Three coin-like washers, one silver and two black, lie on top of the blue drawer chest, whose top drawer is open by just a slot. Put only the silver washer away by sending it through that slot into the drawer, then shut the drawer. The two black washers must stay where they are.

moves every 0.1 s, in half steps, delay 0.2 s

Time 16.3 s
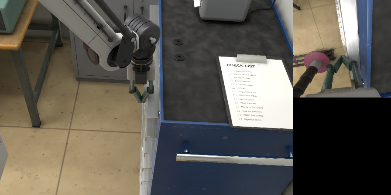C548 R512694427505600499600495498000e447545376

R479486499500500500540
R457468493500500500540
R439446480501500501540
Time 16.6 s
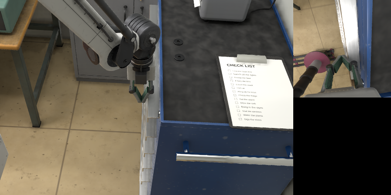C548 R512694427505600499600495498000e446545376

R441426461500500503540
R452412443502500504540
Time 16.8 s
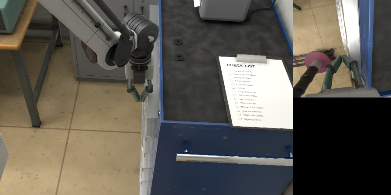C548 R510693427505600499600495498009e445544375

R464404427500500506540
R472402421500500506540
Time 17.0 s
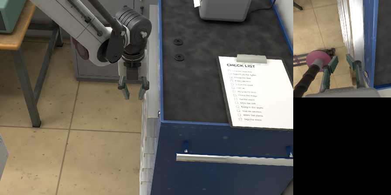C548 R505688425505600500600495498036e439539372

R475402421500500506540
R478408427500500506540
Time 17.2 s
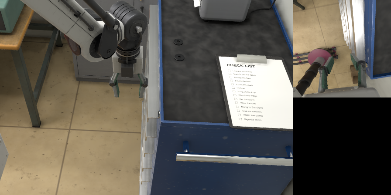C548 R501678418503600500600497498072e431532362

R483426440499500504533
R488446455
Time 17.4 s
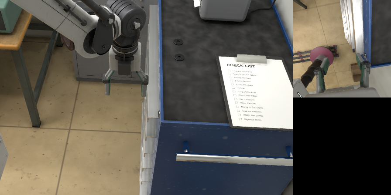C548 R499673414502600500600498498093e427530359

R492470473
hold
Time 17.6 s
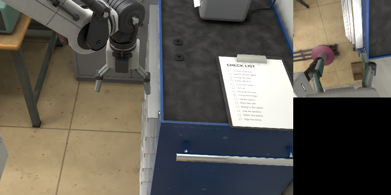C548 R498666408501600500600499498122e422527353

R498494496
R500498500
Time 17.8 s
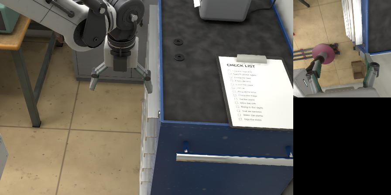C548 R497663406500600500600500498126e419526350

hold
hold
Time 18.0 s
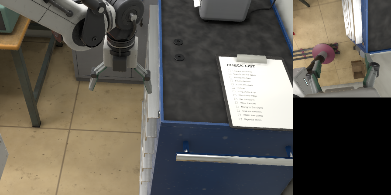C548 R497662405500600499600500498126e418525349

hold
hold
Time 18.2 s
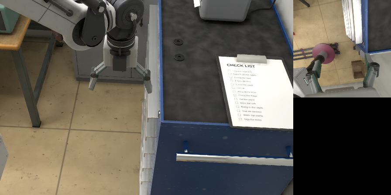C548 R497662405500600499600500498126e418525349

hold
hold
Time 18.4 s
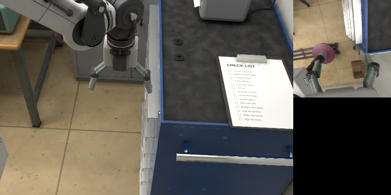C548 R497662405500600499600500498126e418525349

hold
hold
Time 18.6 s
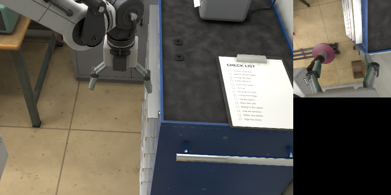C548 R497662405500600499600500498126e418525349

hold
hold
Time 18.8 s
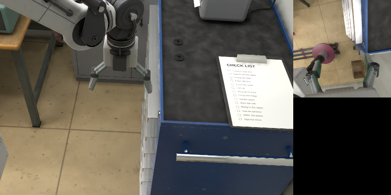C548 R497662405500600499600500498126e418525349

done
